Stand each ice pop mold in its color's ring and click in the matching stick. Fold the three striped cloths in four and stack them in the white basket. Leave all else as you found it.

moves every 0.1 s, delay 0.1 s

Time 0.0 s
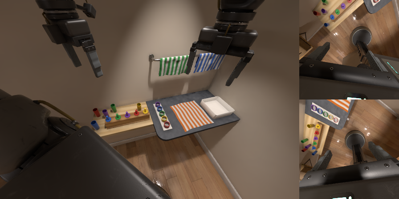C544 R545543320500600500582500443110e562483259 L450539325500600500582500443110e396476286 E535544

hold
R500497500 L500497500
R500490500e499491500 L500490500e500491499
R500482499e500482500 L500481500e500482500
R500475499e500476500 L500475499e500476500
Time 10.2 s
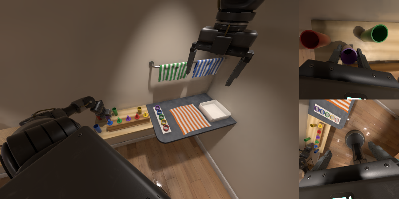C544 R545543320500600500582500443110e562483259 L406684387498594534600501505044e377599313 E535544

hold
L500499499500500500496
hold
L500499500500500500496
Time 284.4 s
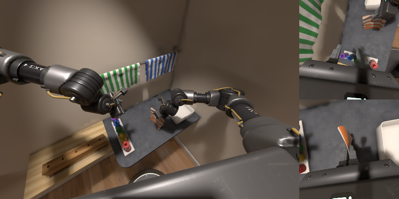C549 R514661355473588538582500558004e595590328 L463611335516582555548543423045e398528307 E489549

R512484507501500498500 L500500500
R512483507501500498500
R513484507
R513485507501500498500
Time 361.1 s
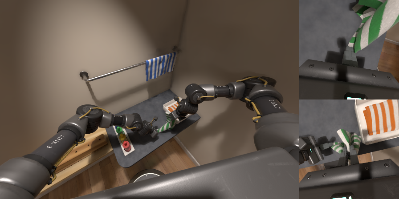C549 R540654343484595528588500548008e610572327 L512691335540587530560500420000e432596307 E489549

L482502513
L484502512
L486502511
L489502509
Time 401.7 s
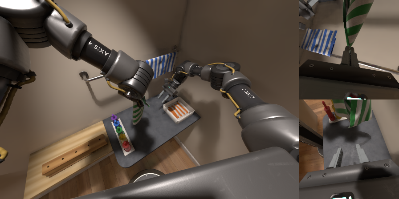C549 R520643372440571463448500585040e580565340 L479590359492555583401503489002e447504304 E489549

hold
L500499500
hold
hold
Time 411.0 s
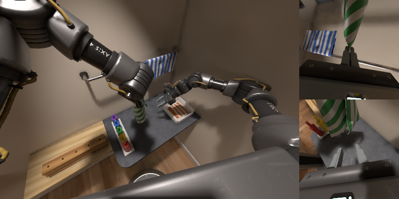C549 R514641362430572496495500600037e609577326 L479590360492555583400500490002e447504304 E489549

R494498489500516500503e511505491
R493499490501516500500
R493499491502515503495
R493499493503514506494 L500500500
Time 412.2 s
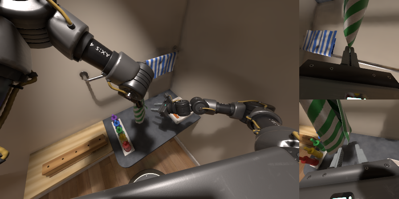C549 R505640354429554546553498585037e618595311 L479590360492555583400500490002e447505304 E489549

R494499495504513508500
R493500496504513507500
R490503501504512506500e484530486
R486507507503509505500e478527492
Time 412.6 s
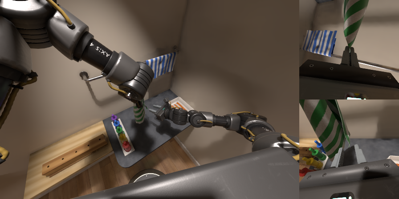C549 R503640352434544561568499574033e615606304 L479590360492555583400500490002e447505304 E489549

R485508512502505503500
R486508513
R491504509
hold
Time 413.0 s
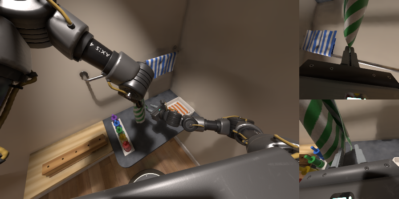C549 R498643357437541566572500569033e608614303 L479590360492555583400500490002e448505304 E489549

hold
hold
R500500500
hold
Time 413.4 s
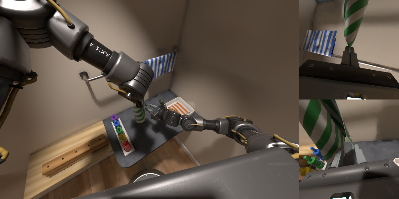C549 R497643357437541566572500569033e607614303 L479590360492555583400500490002e447505304 E489549

hold
hold
hold
hold
hold
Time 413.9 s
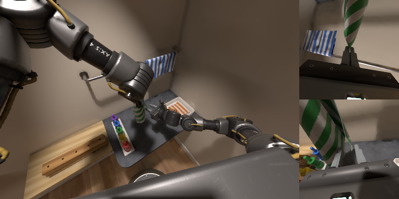C549 R497643357437541566572500569033e607614303 L479590360492555583400500490002e447505304 E489549

hold
hold
hold
hold
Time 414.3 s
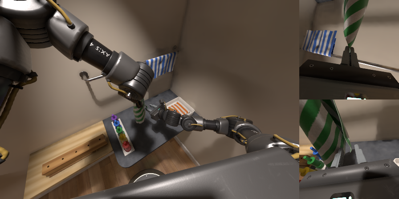C549 R497643357437541566572500569033e607614303 L479590360492555583400500490002e447505304 E489549

hold
hold
hold
hold
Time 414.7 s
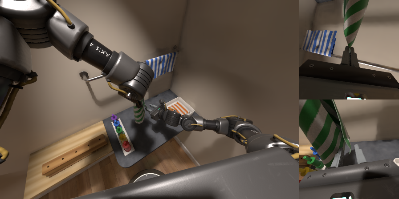C549 R497643357437541566572500569033e607614303 L479590360492555583400500490002e447505304 E489549

hold
R500501502
R499502506
R498503510
R497503511
R495504511
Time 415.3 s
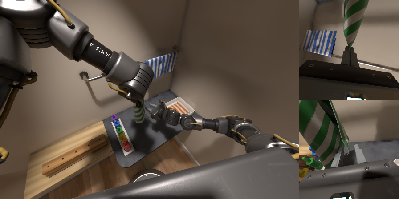C549 R497643359437540566572500569033e606614304 L479590360492555583400500490002e447505304 E489549

R493505510
R492506509
R492506508
R493504507
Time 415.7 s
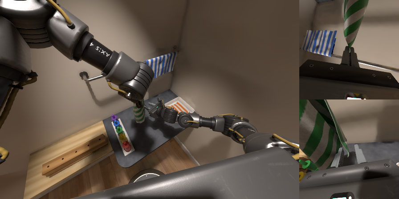C549 R494645363437540566572500569033e603615306 L479590360492555583400500490002e447505304 E489549

R495503505
R497501503
hold
hold
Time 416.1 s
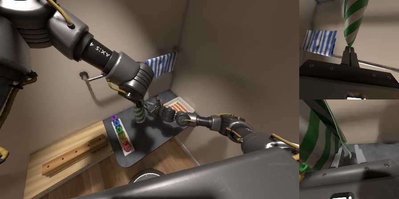C549 R492647366437541566572500569033e601615307 L479590360492555583400500490002e447505304 E489549

hold
R500500500500500500467
hold
hold
hold
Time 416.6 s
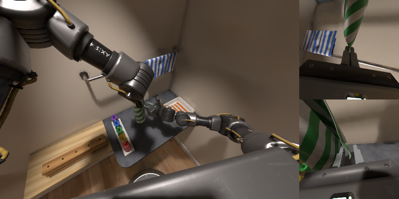C549 R492647366437541566572500569019e601615307 L479590360492555583400500490002e447505304 E489549

hold
hold
hold
hold
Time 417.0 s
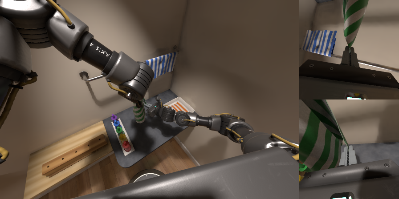C549 R492647366437541566572500569002e601615307 L479590360492555583400500490002e447505304 E489549

hold
hold
hold
hold
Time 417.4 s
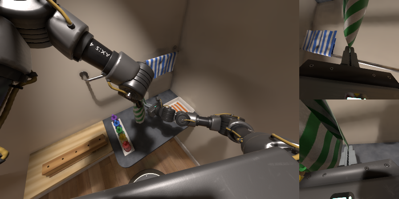C549 R492647366437541566572500569002e601615307 L479590360492555583400500490002e447505304 E489549

hold
R502499501499498498500 L499501499
R504498503497495496500 L499503499
R507497505496492494500 L498505498500501500500e501500500
R508497506495490493500 L498506498499501500500
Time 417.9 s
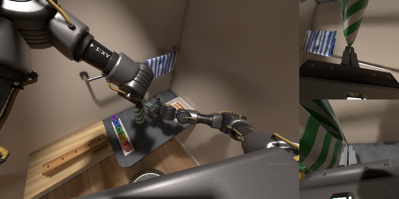C549 R493646367435544562569499572002e602613309 L479591359492555583400500490002e448505304 E489549

R510497506495489492500 L498506497499501500500
R510496506494488491500 L498507497499501500500
R510496506494488491500 L497507497499502500500
R510496506494488491500 L497507497
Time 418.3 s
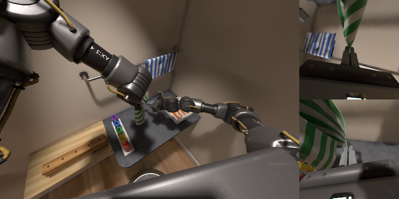C549 R497645369432555549557498582002e605603315 L478594358493556583400500492002e447506305 E489549

R510497506494489491500 L497507497499501500500
R510496506494489491500 L498507497499501500500
R510495506494489491500 L499506497499502500500
R510495506495488492500 L499506497
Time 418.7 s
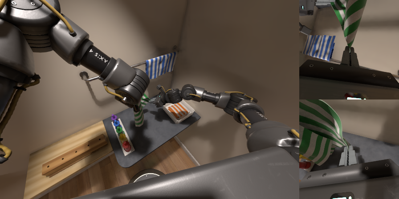C549 R501644371433566534544498590002e605593322 L477596357495557582400500494002e446507306 E489549

R510494506496488492500e493474515 L498507497499501500500
R511492506497488491500 L498507497499501500500
R511490506498488491500 L498507497499502500500
R511490505499488491500 L498507497
